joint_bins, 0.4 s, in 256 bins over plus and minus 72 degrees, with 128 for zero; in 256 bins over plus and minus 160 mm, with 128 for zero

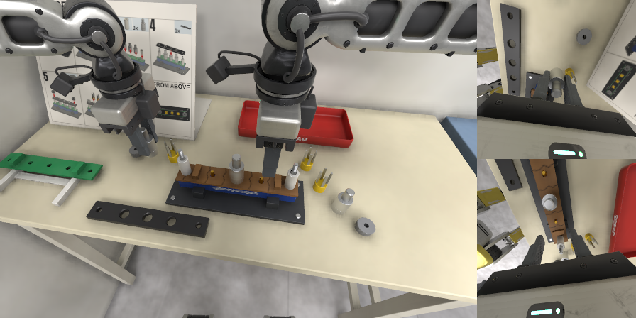R joints 100 26 -90 113 -80 91 5, 357 -49 981, 0 0 -100, 99 -14 0, 50. L joints 111 45 -113 109 -78 78 -39, 421 186 944, 0 0 -100, 99 -14 0, 27. Torso joints 379. Base. Head 1 49. Camera 118 1 1249, 65 1 -76, 1 -100 0

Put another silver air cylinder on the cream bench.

128 111 129 113 128 129 130 115 119 134 123 123 119 121 118 0 128 128 128 128 128 128
